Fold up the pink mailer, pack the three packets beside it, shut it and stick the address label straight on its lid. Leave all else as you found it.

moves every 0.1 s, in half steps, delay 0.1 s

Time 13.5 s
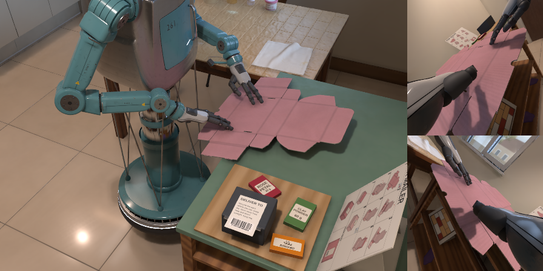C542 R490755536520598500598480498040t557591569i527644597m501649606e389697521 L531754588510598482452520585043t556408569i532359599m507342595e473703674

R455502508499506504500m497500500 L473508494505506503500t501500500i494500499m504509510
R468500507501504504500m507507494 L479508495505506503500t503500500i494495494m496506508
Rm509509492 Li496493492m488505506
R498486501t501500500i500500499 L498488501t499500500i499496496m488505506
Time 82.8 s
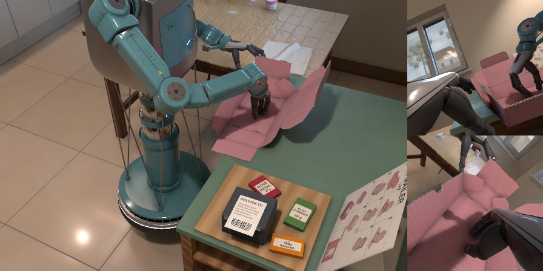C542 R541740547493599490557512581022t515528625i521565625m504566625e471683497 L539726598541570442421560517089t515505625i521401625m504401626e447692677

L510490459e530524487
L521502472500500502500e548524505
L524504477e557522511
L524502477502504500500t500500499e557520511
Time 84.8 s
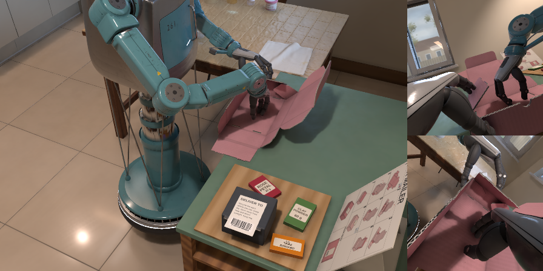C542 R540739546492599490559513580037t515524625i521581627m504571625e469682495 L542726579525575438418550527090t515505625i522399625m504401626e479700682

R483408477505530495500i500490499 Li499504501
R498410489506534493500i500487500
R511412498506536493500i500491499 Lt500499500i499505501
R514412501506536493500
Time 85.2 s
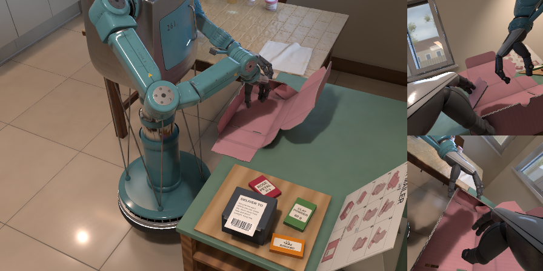C542 R537720541495600495575508566046t515517625i521580626m504577625e464678487 L542726579525575438418550528090t515505625i522399625m504401626e479700681

R516414502506536493500 Lt500499500
R520418503504534493500 Li499505501
R530428503504534493500 Lt500499500
R546442505502536492500
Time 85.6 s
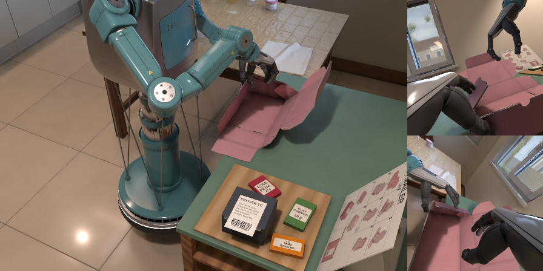C542 R541699542500600499591500541044t515517625i521576625m504577625e469674487 L542726579525574438418550528090t515505625i521400625m504401626e479700681

R557452503501536494500 Li500506500
R561454504501536494500 Lt500499500
R561454504500536492500e550470532
R560452506500536492500
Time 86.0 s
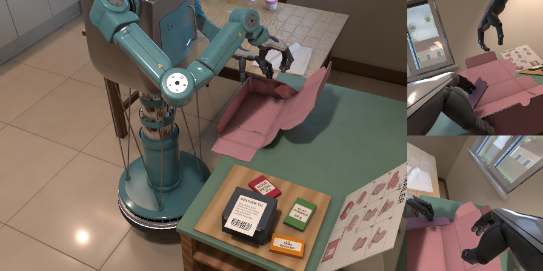C542 R552689543504600500598496518044t515517625i521576625m504577625e477671492 L542726579525574438418550527090t515505624i521401625m504401626e479700681

R563458503500532492500 Lt499499500i500505501
R566468497502528492500 Li500505502
R574488483501520496500
R584512468
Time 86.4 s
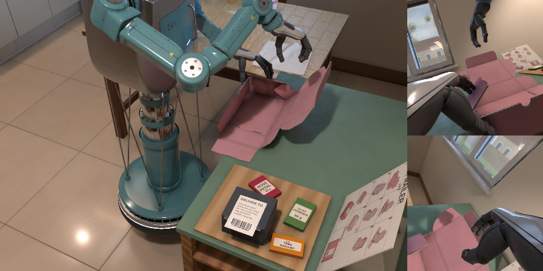C542 R566680543509600499599491494044t515517625i521576625m504577625e487664500 L542726579525575438418550527090t515505624i521401625m504401626e479700681

R588528459499502498500
R589532455
R566542466 Lt500500501
R528556484
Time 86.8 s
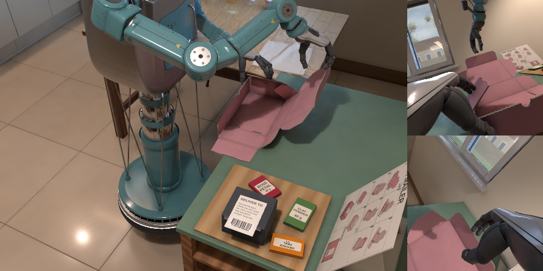C542 R584684536509600499599490489044t515517625i521576625m504577625e493659507 L542726579525575438418550527089t515505624i521401626m504401626e479700681

R503566497
R496568499 Li499504501
R484544507e484526490 Lt500498501i500503501m500501500
R465506516 Lt500494501i500505501m500502500
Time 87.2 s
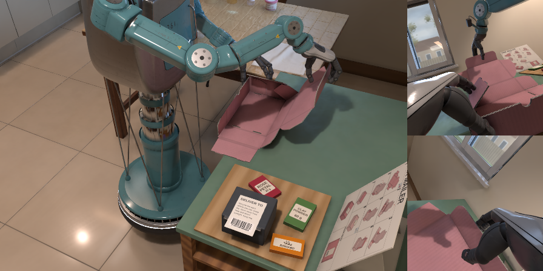C542 R587697534510599499599490490044t515517625i521576625m504577625e492664509 L542726579525574438418550527090t515506625i521401626m504401626e479700681

R451480523 Lt500495501
R446476526
R446476526 Lt500496501m500501500
R447474524
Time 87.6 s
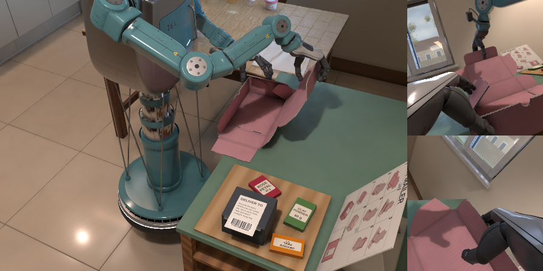C542 R578695538511599498599489490045t515517625i521577625m504577625e488668505 L542727579525575438418550527087t515504625i521401626m504403626e479700681

R447474524
R449474525
R448474527e495498488
R448476527
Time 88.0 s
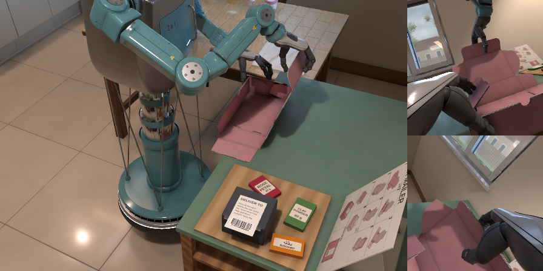C542 R567690544511599498599489490045t515517625i521577625m504577625e485670502 L542727579524575438418550528087t515504625i521401626m504403626e479700681

R460482519
hold
hold
hold
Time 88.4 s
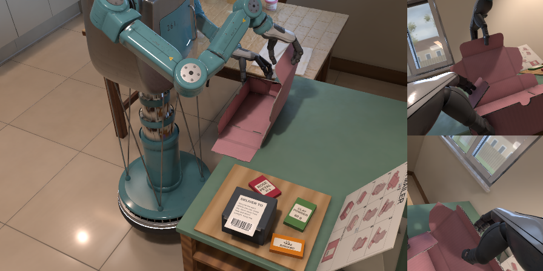C542 R559686548511599498599489490045t515517625i521577625m504577625e484670500 L542727579524575438418550528087t515504625i521401626m504403626e479700681

hold
R500500500
R498500501
R484498507
R471498512 L500504498
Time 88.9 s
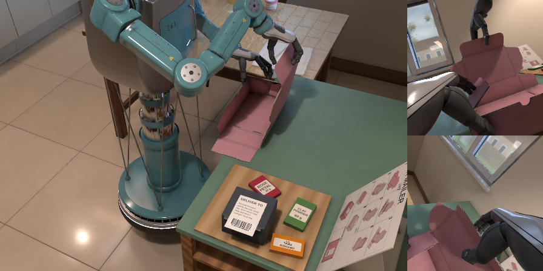C542 R559686548511599499599489490045t515517625i521577625m504577625e484670501 L542727579524575438418550528087t515504625i521401626m504403626e479700681

R466498513500502500500 L497508493502502500500
R469500511 L494512490503504503500
R482500508 L495514488503506503500
R493500503 L494516490503506505500
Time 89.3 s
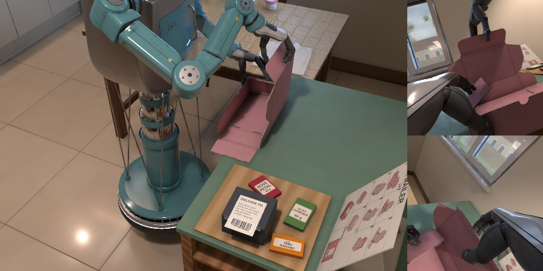C542 R552685550511599498599489489045t515517625i521577625m504577625e483671500 L541727578523575438418549529086t515503626i521402626m504402625e480700681

L494518490503506505500
L496520493505504505500t500498500
Ri500499501 Lt500497500
L499512498t500497500i500501500m500505501
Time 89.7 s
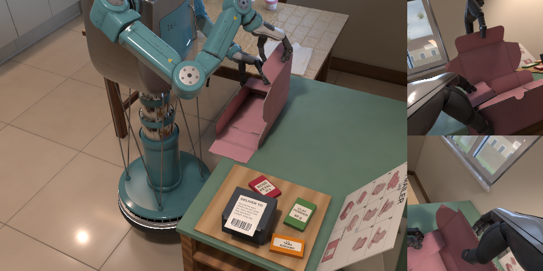C542 R551685551511599498599489489045t515517625i521577625m504577625e483672500 L540730577520577439418547533083t515501626i521406626m504399625e483700681

Lt500497500i500502500m500506501
Lt500499500
Lt500502500i500499500m500505501
Ri500499499
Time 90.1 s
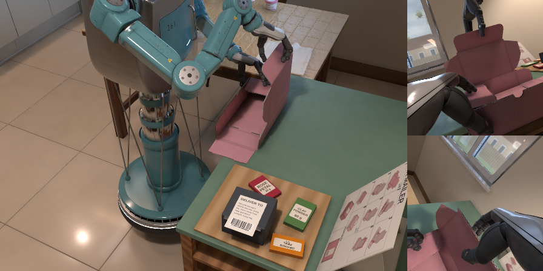C542 R551685550511599498599489489044t515517625i521576626m504577625e483671500 L540730576520577439418547533080t515499626i521408627m505398625e483700681

Lt500503499i500497499
R506496491500502500500e502486490 L501508502506508499500t500503499i500497499m499503500
R516486477500506500500e505468479 L503510507514518491500t500507498i500494499m499500500e561480529
R502462484e511446472 L504514511518524486500t500510498i500490499m499496501
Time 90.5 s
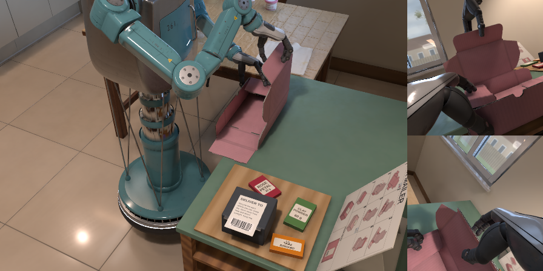C542 R552684549511599498599489488044t515517625i521576625m504577625e483668498 L540731577519578441420548538086t515502625i521404626m505398625e489699684

R471434508i500501500e519424472 L505514514515526487500t500509498i500494499m499496501
R439444531e514438483 L505512514513526489500i500495499m499497501e569464529
R420484543e508464492 L505508512511524488500e570462525
R426516534501496502500e496486489 L508506510509524488500e563462519
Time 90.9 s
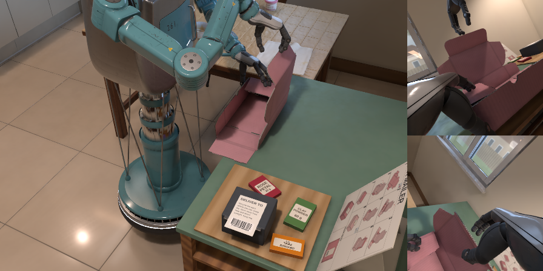C542 R546675551511599498598489486044t515517625i521576625m504577625e486658494 L541732579518582445433551554096t515511623i521397625m505392625e498694688

R447528514501486506500 L510508509509524488500e554466515
R470534495500476508500 L511506507509524488500m499503501e553466511
R490538481498470508500 L511504507509524490500e555464509
R499530479499474506500 L511504507506518493500m499504501e544470504
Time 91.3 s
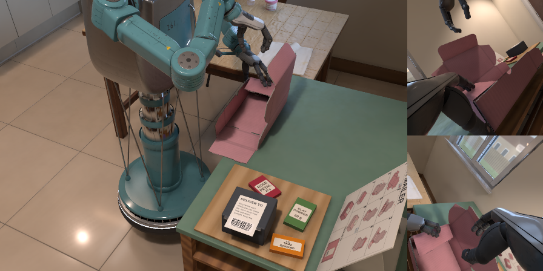C542 R534679555508600499600492496044t515517625i521576625m504577625e483657490 L543733581517583447449553567096t515512623i521395624m504391625e509687692

L505504503504510499500m500504501e524484502
R500502498
hold
Lm500505501
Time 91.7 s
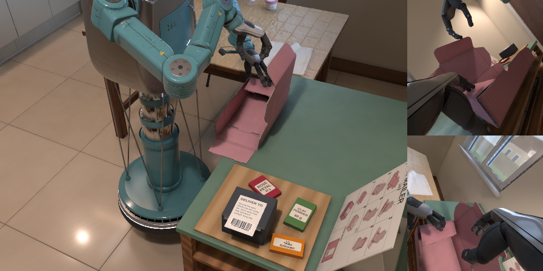C542 R534683552506600499600494507044t515517625i521576625m504577625e478659486 L544733582516584448457553573096t515512623i521395624m504392625e515683692

hold
R501504496502496500500t500504500i500497500m500497500 L500504500500502500500t500492502i500503501m500503501
R501520486501484504500t500509500i500492500m500491500 L506502499502510500500t500486501i500508501m500502500
R502534476498472508500t500502500i500499500m500499500 L510500500504520501500t500484501i500511501e546470497
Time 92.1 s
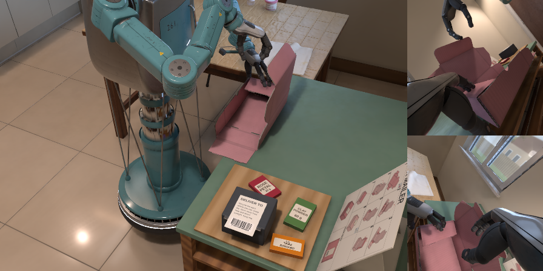C542 R534684551506600500599494510041t515519625i521575625m504575625e478659486 L544733582515584447458554573096t515509624i521396625m504392625e515683692

R503540470498466510500t501510498i500495499m500497499 L515498499504524499500t500488500i500507501m500501500e552464496
R503540468498464508500t500502500i500498500m500497500 L514498501502524499500t500489500i500498500e545468494
R501540469500464508500t500504500i500496500 L512498501502524499500t500487500
R500536473500468508500t500502501i500497501m500496501 L513498499502524499500t500496500i499504500m500502500
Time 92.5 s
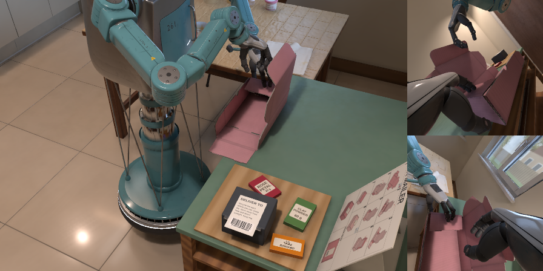C542 R534692545499600498594501534029t515526624i521570625m504570625e471660480 L547732582507585447472553580081t515492624i522399625m504394625e524677692

R502522482499482504500i500496500m500496500 L511496496502524499500t500497500i499509501m500504501
R501506494500494500500t500506498m500498499 L511498496503524497500t500496500i500512501m500507501e522490487
Rt501516495i499490497m500494498 L513498497503524497500i500510501e516496485
Rt499500500i500499500m500499500 L511498496502524499500m500504500e516498485
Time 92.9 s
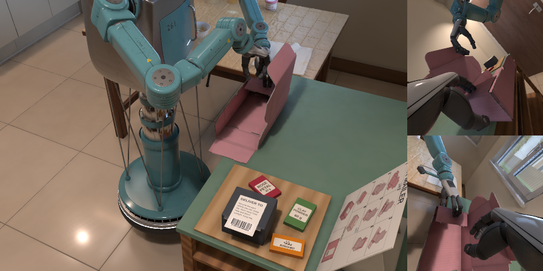C542 R534696542497600498589503545021t515530624i521566625m504566625e467661478 L549731581500585448488552585069t515486625i521404625m504398626e529674689

Rt500496502 L509498496502524499500t500497499i500507500m500503499
L510498494501524496500i500506500
Rt500496501 L510498494501524496500t500498500i500506500m500502500
R500500500 L508496494501522496500t500497500i500506500m500502500
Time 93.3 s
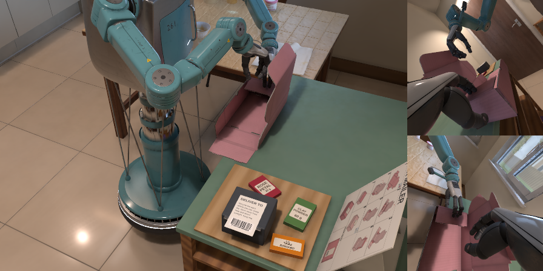C542 R534696542497600498589503545020t515529625i521565625m504565625e467661478 L551731580492586449504551586061t515482624i521409625m504402625e533674686

L508496494503522497500m500503500
L508498494500524498500t500497500i500505500
L508498494500524498500t500497500i500505500m500503500
L506496491501524496500t500497500i500505500
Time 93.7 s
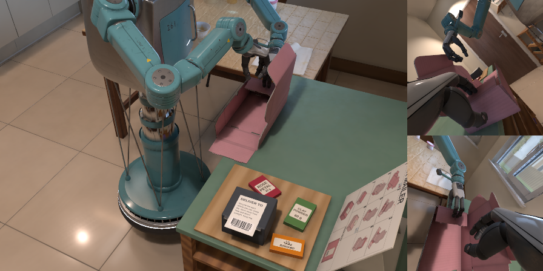C542 R534696542497600498589503545021t515529625i521565625m504565625e467661478 L552730579485586451520551584055t515479624i521413625m504405625e536675681

L506496491501524496500i500505500m500503500
L504498493501522496500t500497499i500505500m500503500
L503500497500512498500i500504500m500503500
Lt500497500i500504500
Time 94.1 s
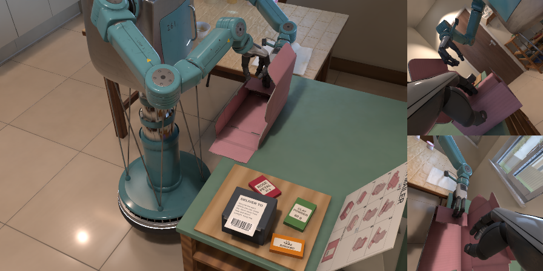C542 R534696542497600498589503545021t515528625i521565625m504565625e467661478 L553729577480587454535550579048t515476624i521417625m504408625e539676674

Lt500498500i500504500m500502500
hold
Lt500498500i500505500m500502500
Lm500502500
R504510501500494502500 L500502498505502497500t500498500
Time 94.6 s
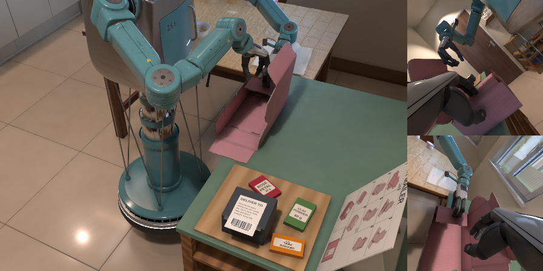C542 R534696542497600498589503545021t515528625i521565625m504565625e467661478 L553729577480587454535550579043t515473623i521418625m504411625e540676674

R510536502497480503500 L503506495514502493500i500505500m500502500e518482492
R516558504495470505500 L506510491523500491500t500498500
R519566505494466507500 L508512492526500488500i500505500m500502500
R521566505494466507500 L506514493526500488500
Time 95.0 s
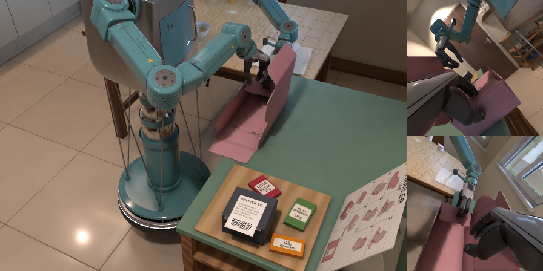C542 R536705543494600495581507558022t515528625i521565625m504565625e470663481 L554730577484592465538539584039t515471623i521420625m504413625e544671671

R519566505494466507500 L504520493523500489500
R516568504497468505500 L501524494521500491500
R512570503497476503500 L501526496521500491500
R508572502498486501500 L501524496521502491500t500498500i500504500m500502500
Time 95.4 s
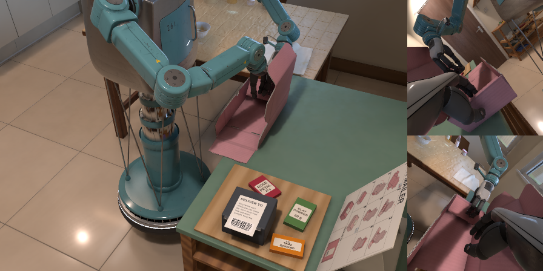C542 R540717543492599490566513574022t515528625i521565625m504565625e473666485 L555734576490597478540524588037t515470623i521422625m504414625e547669668

R504572501e500522516 L499524496521502491500
R500574500 L499522498521502491500t500497500i500504500
R500570500 L500512502519502490500t500495499i500505499m500502500
R500562500 L503502505514504493500t501494498i500505499m500503499
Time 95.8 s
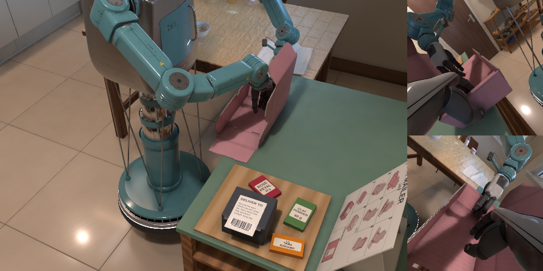C542 R541733543491599489561514578022t515528625i521565625m504565625e473672489 L555739576497600493542507590035t515470624i521424625m504416625e549667663

R500544500 L503496507t501494498i500506499
R500526500 L501492502498500501500t501494498i500506499m500503499
R497520497 L500490502493500504500t500494498i500507499m500502500
Ri500505502m500503501 L502492500493500504500t500493498m500502500
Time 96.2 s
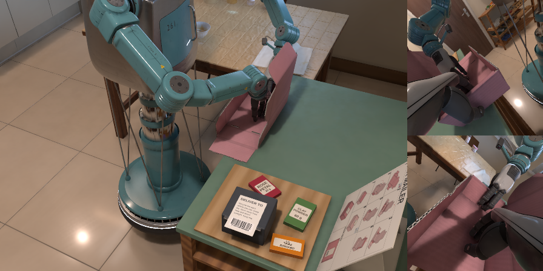C542 R541741544492599490561513578019t515528625i521561624m504563624e473675492 L555738577499600499544502590029t516466623i521426625m504419624e550666662

Ri500506503m500504502 L502490500493500503500t501492498i500506499m500502500
Ri500508503m499505502 L502488500493500503500t501491498i500507499m500502500
Ri500509503m499505502 L502488500493500503500t501490497i499507499m500503500
Ri500510503m499506502 L502492499495500503500t501488497i499508499m500503500
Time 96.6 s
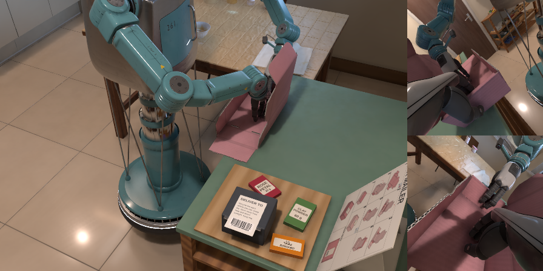C542 R541741544493599490561512578018t515528625i521560624m504563624e473676492 L555736578497600493544508590024t516464623i521430625m504421624e549666665

Ri500511503 L502494499t501487496i499509498m500503500
Ri500512503m500506503 Lt501485495i500509498m500503500
Ri500513503 Lt501484494i500509497m500504499
Ri500514503m500506503 Lt502483494i500510498
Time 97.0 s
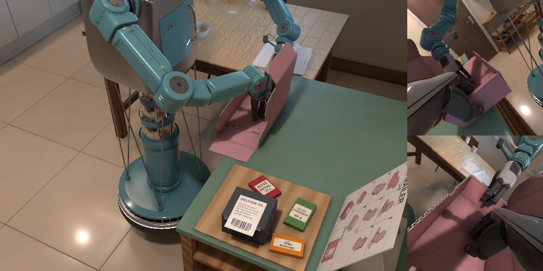C542 R541741544493599490561512578019t515529625i521561624m504564624e473676492 L555736578496600491544510589019t516463623i521432624m504425624e549666665

Ri501515503 Lt502482493i500511497m500503499
Rm500507503 Lt502481492m500502500
Ri501516503 L501496496498500501500t502480492i500513497m500503500
Ri500517503 L501496496493500504500t502479491i499514496e499498504
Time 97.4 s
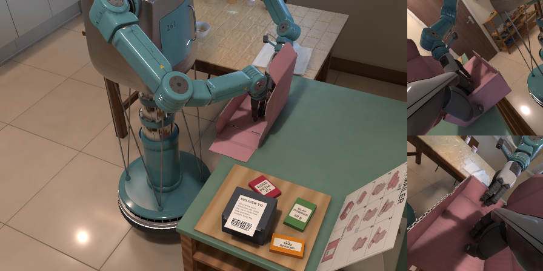C542 R541741544493599490561512578019t515529625i521561625m504565625e473675492 L556736578496599491543510589016t516462623i521432625m504429623e549667665

Ri500517503 L500494498488500505500t502478491m500502500
Ri500518503 L500492498486502507500t502476490i499516496m500503500
Ri500519503m500507503 L501490496488502505500t503475489i500516495m500503499
L501492494493500503500t503474488i500517494m500503499
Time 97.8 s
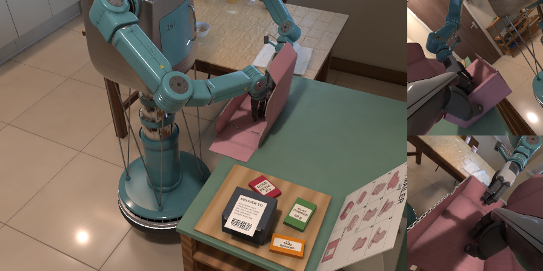C542 R541741544493599490561512578020t515529625i521562625m504565625e473675492 L556735578492598483543519588014t515462623i521434625m504431624e547668667

Ri500520503 L499492494t503472487i500518494m500503499
hold
Ri500521502
Li499515495
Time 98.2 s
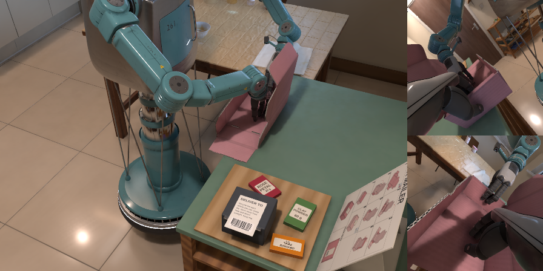C542 R541741544493599490561512578020t515529625i521562625m504565625e473675492 L556735578492598482543520588012t515461623i522436625m504433623e547668668

Ri500522502m499507503
Lt503473487
hold
Ri501521503
